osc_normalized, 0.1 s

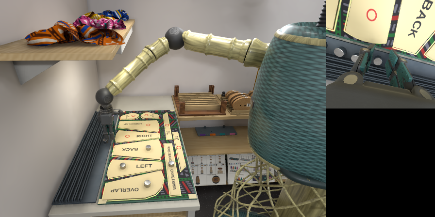R 869 -52 840, -1 0 -100, -30 95 0, 40. Base. Camera 374 756 1490, 21 -86 -47, -97 -24 1

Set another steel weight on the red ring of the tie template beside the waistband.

[0.031, 0.001, 0.000, 0.000, 0.000, 0.000, 0.29, 0.000, 0.000, 0.000]
